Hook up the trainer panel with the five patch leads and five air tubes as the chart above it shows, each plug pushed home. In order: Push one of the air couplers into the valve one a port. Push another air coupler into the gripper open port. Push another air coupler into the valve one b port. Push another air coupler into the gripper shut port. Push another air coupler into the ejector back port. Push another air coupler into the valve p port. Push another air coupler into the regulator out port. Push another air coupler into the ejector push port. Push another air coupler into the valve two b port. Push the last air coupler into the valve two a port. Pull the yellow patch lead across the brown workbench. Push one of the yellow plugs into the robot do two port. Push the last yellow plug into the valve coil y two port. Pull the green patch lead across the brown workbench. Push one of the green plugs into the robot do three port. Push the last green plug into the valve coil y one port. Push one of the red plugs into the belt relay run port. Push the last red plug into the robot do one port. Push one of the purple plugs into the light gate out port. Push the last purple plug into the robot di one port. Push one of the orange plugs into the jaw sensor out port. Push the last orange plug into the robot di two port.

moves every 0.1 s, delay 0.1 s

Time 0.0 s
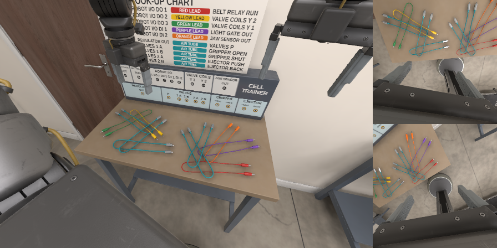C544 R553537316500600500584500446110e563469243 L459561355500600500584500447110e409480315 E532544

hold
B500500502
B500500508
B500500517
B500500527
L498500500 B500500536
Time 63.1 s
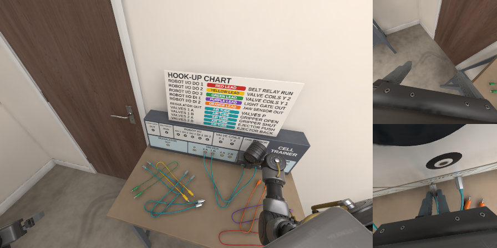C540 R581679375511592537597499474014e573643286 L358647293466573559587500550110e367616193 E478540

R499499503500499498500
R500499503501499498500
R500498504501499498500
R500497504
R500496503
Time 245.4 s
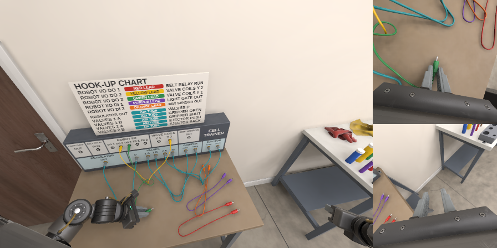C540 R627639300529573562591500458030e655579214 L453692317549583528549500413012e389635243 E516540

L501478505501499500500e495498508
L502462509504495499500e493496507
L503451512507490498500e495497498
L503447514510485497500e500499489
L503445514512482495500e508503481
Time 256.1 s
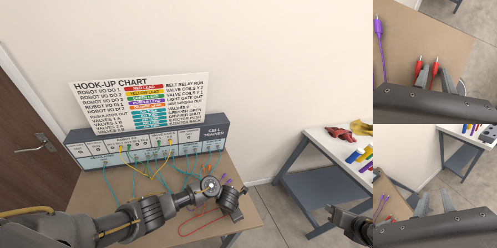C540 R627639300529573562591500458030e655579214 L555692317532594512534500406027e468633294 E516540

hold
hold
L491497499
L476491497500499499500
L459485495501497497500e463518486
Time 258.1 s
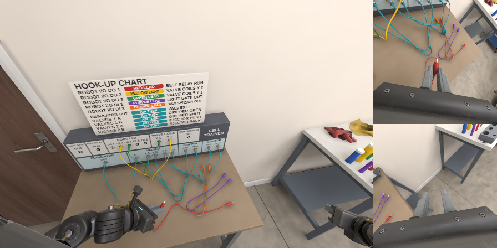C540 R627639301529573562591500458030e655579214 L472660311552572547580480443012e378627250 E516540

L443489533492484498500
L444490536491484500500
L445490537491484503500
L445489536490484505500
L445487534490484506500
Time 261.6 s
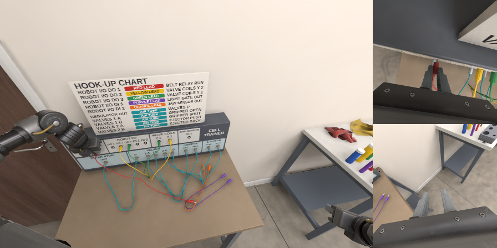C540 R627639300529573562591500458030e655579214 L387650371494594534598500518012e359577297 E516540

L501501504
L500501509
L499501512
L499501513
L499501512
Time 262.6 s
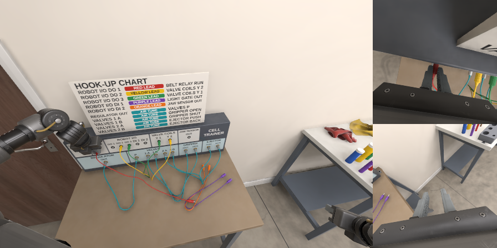C540 R627639300529573562591500458030e655579214 L386650372494594533598500519012e360579299 E516540

R500500501 L501501499
hold
hold
L502500500500500500518
hold
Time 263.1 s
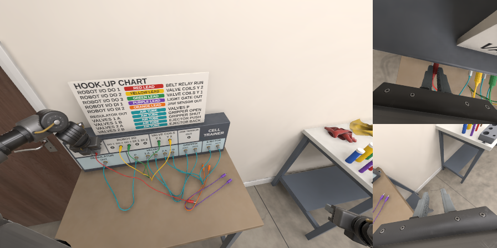C540 R627639301529573562591500458030e655579214 L386650372493594534598500519012e360578297 E516540

hold
hold
hold
hold
L500496498500501500500
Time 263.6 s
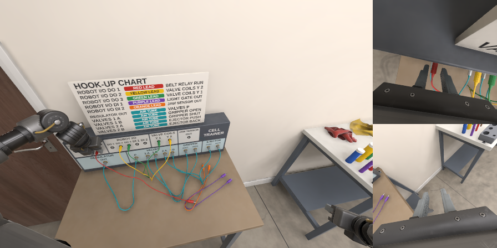C540 R627639301529573562591500458030e655579214 L387650372494594534598500519030e360578297 E516540

L502483492
L511472487500503500500e493478498
L531474485500509500500e498479505
L549486485500516500500e505488512
L561498484499522500500e509497516
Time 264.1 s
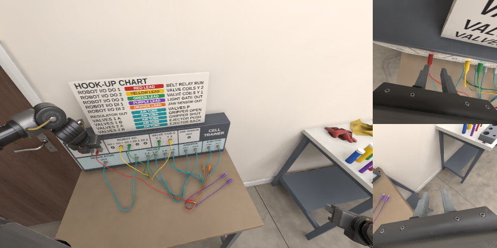C540 R627639301529573562591500458030e655579214 L394642368496594535599500511030e358572297 E516540

L563504482499524500500e510500517
L561506481499526500500e511504517
L559506480500527500500e514506518
L558505480500528499500e517507519
R500500499 L558505480500529499500e519505521
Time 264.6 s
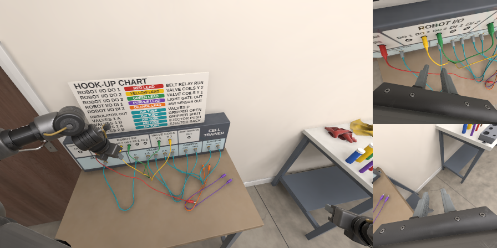C540 R627639301529573562591500458030e655579214 L423643359510594533596501470030e363573305 E516540

L556507481499529500500e519507522
L555509481499530500500
L554512482499529500500
L553514481500530499500
L553516481500530499500e529518520
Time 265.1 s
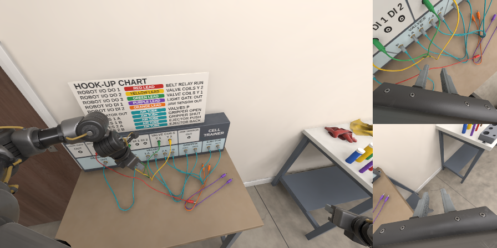C540 R627639300529573562591500458030e655579214 L449647350524594524571500430030e373577315 E516540

L552516480500530500500e533512523
L552516481500529500500e537511524
L553517480500528500500
L554517480500527500500
L555517479500527500500
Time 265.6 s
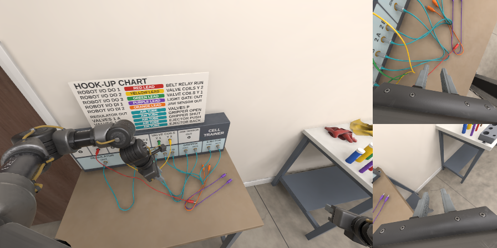C540 R627639300529573562591500458030e655579214 L474655341532594510530500405030e389585326 E516540

L555518479500525500500
L553519479500522500500
L548519482500518500500
L539520485500514500500
L526522490500509500500
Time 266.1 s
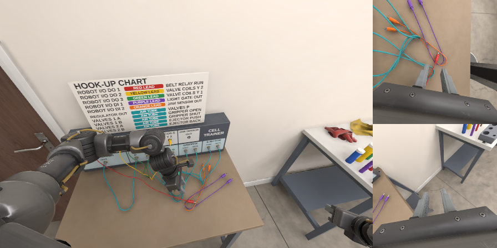C540 R627639300529573562591500458030e655579214 L498664331534594498494500400030e413594333 E516540

L513521495500505499500
L504513498
hold
hold
hold
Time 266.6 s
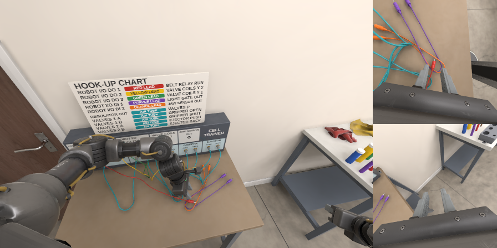C540 R627639300529573562591500458030e655579214 L504671329534594495487500401030e420600332 E516540

hold
hold
L506507499500500500492
L512516498
L512528497500501500500
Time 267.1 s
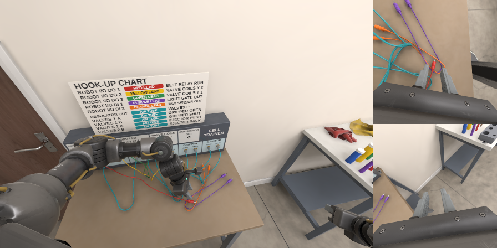C540 R627639300529573562591500458030e655579214 L505672329534594495487500401029e420600332 E516540

L507535498e508515492
L501537499500502500500
L499533500
L499526500
L499520500
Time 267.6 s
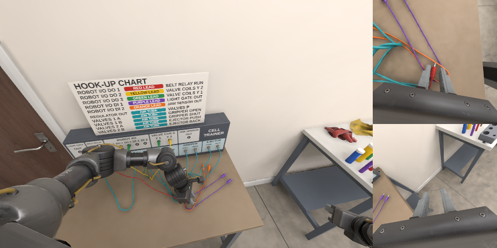C540 R627639300529573562591500458030e655579214 L507688329534594494485499401022e424607328 E516540

L496512501
L492506501
hold
L496500500
hold
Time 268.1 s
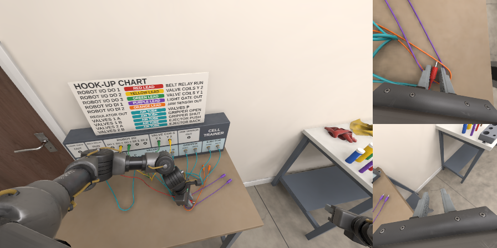C540 R627639300529573562591500458030e655579214 L505692329534594494485500401022e423610326 E516540

hold
hold
hold
hold
hold
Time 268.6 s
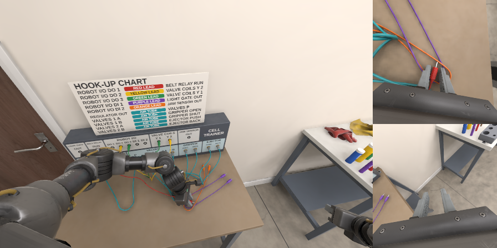C540 R627639300529573562591500458030e655579214 L505692329534594494485500401022e423610326 E516540

hold
L497500501500504500500
L493500502500506500500
L493500502500506500500
hold
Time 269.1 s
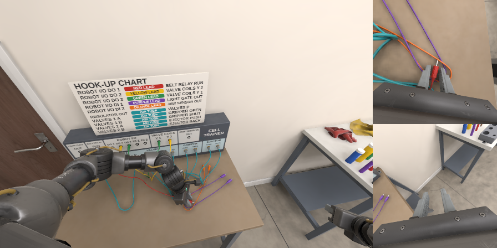C540 R627639300529573562591500458030e655579214 L504692329534594493480500402022e422609327 E516540

hold
hold
hold
L499500500500500500478
hold
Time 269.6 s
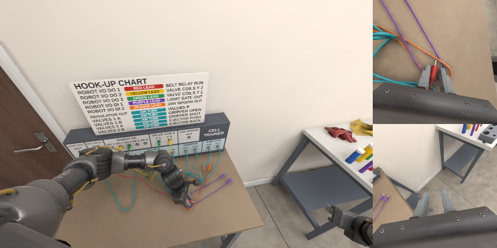C540 R627639300529573562591500458030e655579214 L503692329534594492478500402022e422609327 E516540

hold
hold
L499496500
L493484501
L487468504501498500500
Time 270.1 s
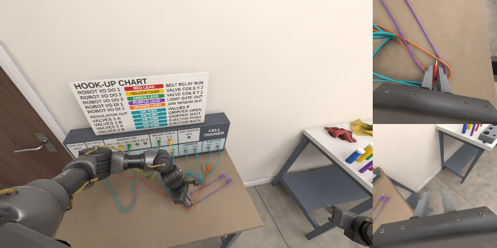C540 R627639300529573562591500458030e655579214 L503691329534594492478500402012e421608327 E516540

L484453506500492500500
L485445506500485500500
L486443506499480500500
L484444508500477499500e480471509
L477451511500474499500e476470507
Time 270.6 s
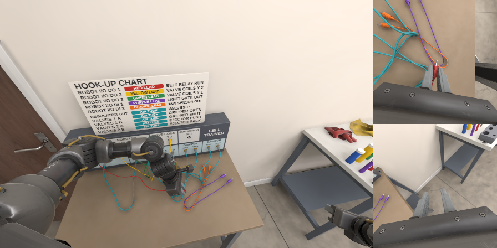C540 R627639300529573562591500458030e655579214 L496668332535594500498500400012e412599330 E516540

L469460513500473499500e470466504
L461472515499473499500e465467499
L456481517499473499500
L453488518500472499500
L454489518501472499500
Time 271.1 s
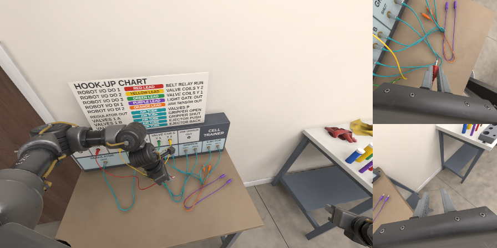C540 R627639300529573562591500458030e655579214 L479653339533593515541500409012e398584331 E516540

L454490518501471499500
L454491517500471499500
L453491517501471499500
L453490517501472500500
L452490518501472500500
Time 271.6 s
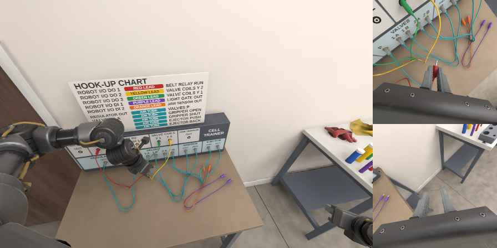C540 R627639300529573562591500458030e655579214 L457648347524592530578500438012e382578323 E516540

L452490518501472500500
L450490518501472500500
L450490517501473500500
L448489518501473500500
L447490518501474500500e482484484
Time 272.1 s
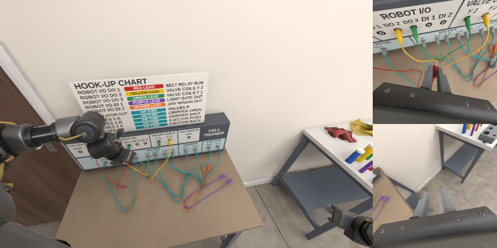C540 R627639300529573562591500458030e655579214 L434644356509592539598500479012e371572315 E516540

L445490519501476500500e482485482
L446495520501478500500e484487483
L456507521501483500500
L468520521501488501500
L483526518501494501500
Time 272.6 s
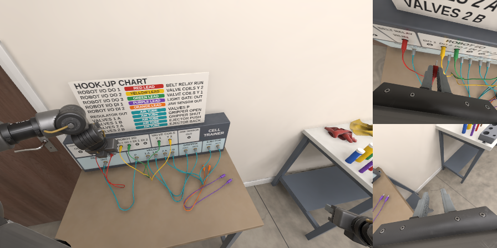C540 R627639301529573562591500458030e655579214 L410642365495591540599499514012e363566307 E516540

L493524514
L499515507500500500500
hold
hold
L501500499
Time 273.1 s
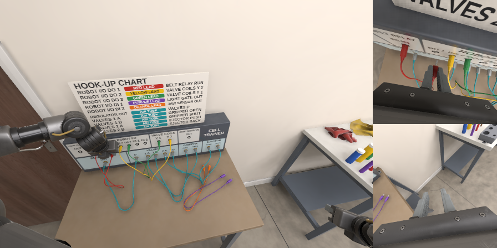C540 R627639300529573562591500458030e655579214 L407650370492591540598500518012e364569307 E516540

hold
hold
hold
L501500500
L501500500
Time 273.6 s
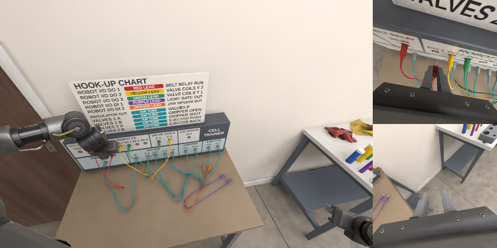C540 R627639300529573562591500458030e655579214 L407650370492591540598500518012e364569307 E516540

hold
hold
L495500504
L491500508501500500500
L490500510
L494500510
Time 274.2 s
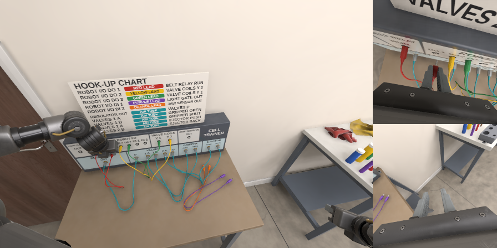C540 R627639300529573562591500458030e655579214 L406650371492591541598500518012e364569307 E516540

L497499510
L498499511
L499499508
hold
hold
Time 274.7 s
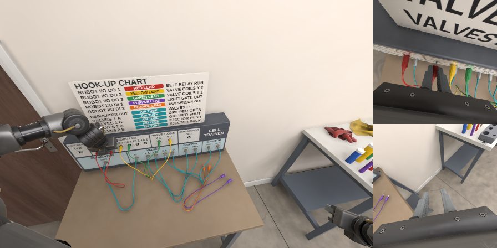C540 R627639301529573562591500458030e655579214 L404650376492591541598500518012e365570309 E516540

hold
R500500500
L501500502
L500500507
L499500511
